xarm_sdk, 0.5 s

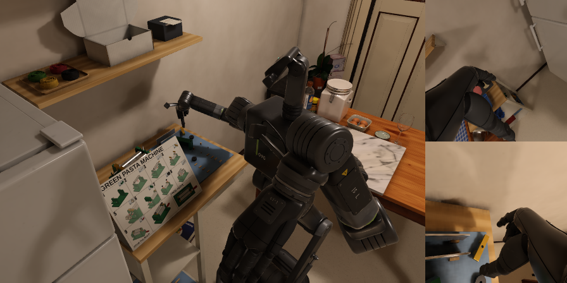R -47 -763 102, 0 1 -100, -34 -94 -1, 57, tips 15 -2 124, 15 96 126, 6 44 74, -10 41 66, -22 39 59. L 512 322 623, 0 0 -100, -100 0 0, 96, tips 15 12 123, 21 -106 124, 4 -106 125, -13 -107 122, -28 -104 102. Base. Camera 746 514 1090, -50 -62 -61, -77 63 -2
right.set_servo_cartesian([-47.5, -763.0, 102.2, -179.7, 0.1, -19.9])
right.set_gripper_position(505)
right.move_thumb(14.7, -2.2, 124.4)
right.move_index(15.0, 95.9, 125.6)
right.move_middle(6.0, 43.8, 74.0)
right.move_ring(-9.7, 40.6, 66.3)
right.move_little(-21.7, 39.1, 59.3)
left.set_servo_cartesian([512.4, 321.8, 622.6, 180.0, 0.2, -90.0])
left.set_gripper_position(850)
left.move_thumb(15.0, 12.0, 123.1)
left.move_index(21.1, -105.7, 124.2)
left.move_middle(4.0, -106.2, 125.3)
left.move_ring(-12.5, -106.9, 121.5)
left.move_little(-28.1, -104.4, 102.2)
base.move(0.0, 0.0, 0.0)

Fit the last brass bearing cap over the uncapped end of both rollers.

right.set_servo_cartesian([-56.8, -766.2, 72.3, -180.0, 0.3, -22.0])
right.set_gripper_position(504)
right.move_thumb(14.8, -2.7, 124.5)
right.move_index(15.0, 96.2, 125.7)
right.move_middle(6.2, 43.2, 73.9)
right.move_ring(-9.7, 40.6, 66.0)
right.move_little(-21.4, 39.0, 59.1)
left.set_servo_cartesian([512.6, 321.8, 622.4, 180.0, 0.2, -90.0])
base.move(0.1, 0.1, 0.0)
